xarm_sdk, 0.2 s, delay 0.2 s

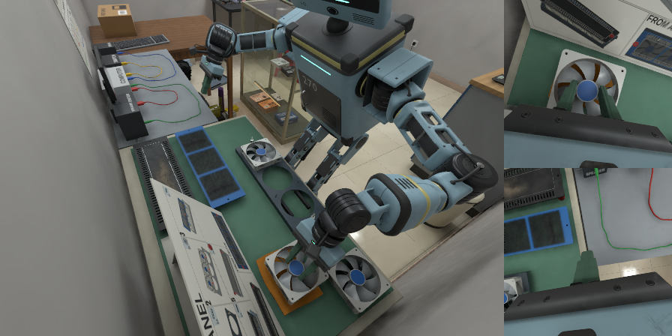R 516 -231 1010, 42 1 -91, 3 -100 0, 0. L 566 509 923, 44 5 -90, 9 -100 -1, 40. Base. Camera 788 614 1515, -36 -56 -75, -87 48 5
right.set_servo_cartesian([516.2, -231.3, 1010.2, 179.8, -24.8, 1.7])
right.set_gripper_position(0)
left.set_servo_cartesian([565.5, 509.3, 923.2, -179.5, -26.2, 4.9])
left.set_gripper_position(305)
base.move(0.0, 0.0, 0.0)

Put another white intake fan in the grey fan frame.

right.set_servo_cartesian([515.9, -231.4, 1010.2, 179.9, -24.8, 1.7])
right.set_gripper_position(4)
left.set_servo_cartesian([541.7, 459.1, 976.4, -179.5, -26.2, 4.9])
left.set_gripper_position(231)
